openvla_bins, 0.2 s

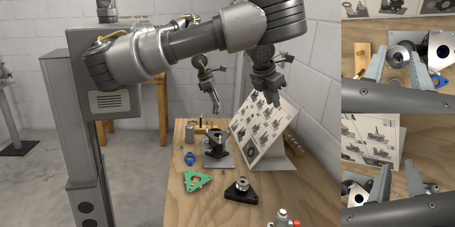R 357 -40 834, 42 75 51, 37 37 -85, 23. L 214 -55 1120, 42 87 26, -28 40 -87, 34. Base. Camera 630, -3 -91 -41

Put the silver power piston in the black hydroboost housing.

128 128 128 128 128 128 53 124 141 93 129 148 137 2 128 128 128
